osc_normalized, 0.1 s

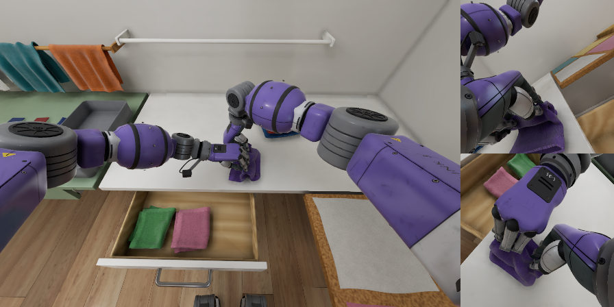R 546 -51 864, 0 -54 -84, 0 84 -54, 1, tips 17 34 125, 21 51 126, 4 49 126, -12 47 121. L 464 -47 865, 1 -57 -82, 0 82 -57, 0, tips 13 -37 124, 21 -52 126, 2 -50 127, -12 -47 122. Base. Head 0 52. Camera 141 0 1356, 62 0 -78, 0 -100 0

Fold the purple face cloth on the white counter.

[-0.001, 0.008, -0.013, 0.049, 0.001, 0.000, 1.00, 0.000, 0.000, 0.000, 0.000, 0.000, 0.000, 0.000, 0.000, 0.000, 0.000, 0.000, 0.000, 0.001, 0.008, -0.014, 0.052, -0.001, 0.001, 1.00, 0.000, 0.000, 0.000, 0.000, 0.000, 0.000, 0.000, 0.000, 0.000, 0.000, 0.000, 0.000, 0.000, 0.000, 0.000, 0.000, 0.000]
